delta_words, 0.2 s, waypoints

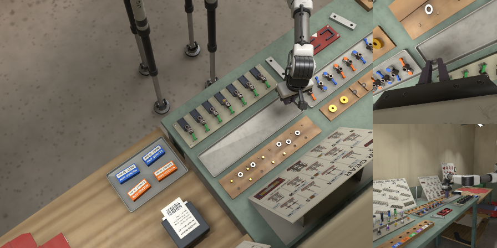R 289 1322 617, 0 100 0, -94 0 -35, 16. Base. Camera 2236, -5 93 37, 100 5 0

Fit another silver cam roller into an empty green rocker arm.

R left 37 away 48 ccw 4 tipleft 1 close 3 B500500500
